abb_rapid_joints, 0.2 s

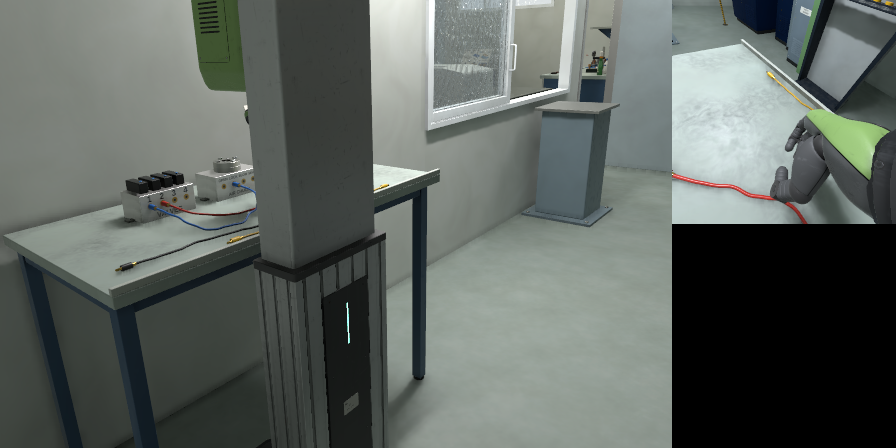R joints 11 27 86 -108 151, 433 -438 937, 37 -16 -91, -84 -47 -26, 15, tips 17 26 106, 18 68 108, 7 44 74, -10 40 66. Torso joints 875. Base. Camera -803 717 1343, 64 -70 -32, -75 -66 -4
MoveAbsJ [11.5,26.6,85.8,-108.3,151.4], vmax, fine, tool0;
g_MoveTo 14.8;
Set_thumb [17.1,25.8,106.4];
Set_index [17.5,67.7,107.5];
Set_middle [6.6,43.6,74.2];
Set_ring [-9.9,40.4,65.9];
Set_torso [874.5];
Set_base [0.0,0.0,0.0];

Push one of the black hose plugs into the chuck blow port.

MoveAbsJ [11.5,26.6,85.8,-108.3,151.3], vmax, fine, tool0;
Set_thumb [17.0,25.7,106.6];
Set_index [17.5,67.8,107.5];
Set_middle [6.6,43.9,73.7];
Set_ring [-9.9,40.5,65.4];
Set_base [-0.2,0.0,0.1];
